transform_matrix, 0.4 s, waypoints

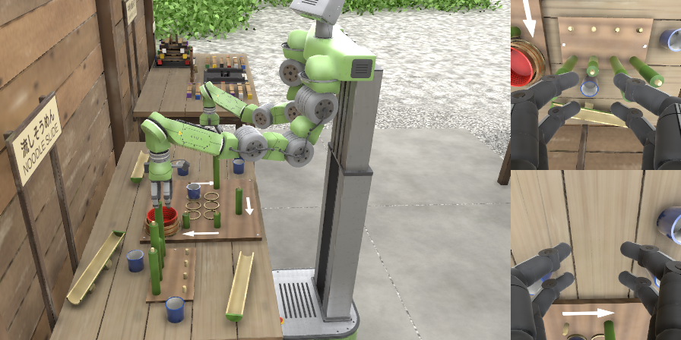R 440 -450 131, 0 0 -100, -100 0 0, 51, tips 19 -33 147, 18 34 146, -18 34 146, -18 -34 147. L 586 344 287, -1 -1 -100, 1 100 -1, 35, tips 18 25 147, 18 -25 146, -18 -25 146, -18 25 146. Base. Camera 421 1646 1086, -9 -88 -47, -100 8 3
right matrix: -0.005 -1.000 0.002 0.440 -1.000 0.005 0.000 -0.450 0.000 -0.002 -1.000 0.131; gripper: 0.051; thumb: 0.019 -0.033 0.147; index: 0.018 0.034 0.146; middle: -0.018 0.034 0.146; ring: -0.018 -0.034 0.147
left matrix: -1.000 0.012 -0.005 0.586 0.012 1.000 -0.008 0.344 0.005 -0.008 -1.000 0.287; gripper: 0.035; thumb: 0.018 0.025 0.147; index: 0.018 -0.025 0.146; middle: -0.018 -0.025 0.146; ring: -0.018 0.025 0.146
base: 0.000 0.000 0.000

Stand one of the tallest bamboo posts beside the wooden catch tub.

right matrix: -0.005 -1.000 0.001 0.440 -1.000 0.005 -0.001 -0.450 0.001 -0.001 -1.000 0.131
left matrix: -1.000 0.011 0.001 0.612 0.011 1.000 -0.002 0.397 -0.001 -0.002 -1.000 0.289
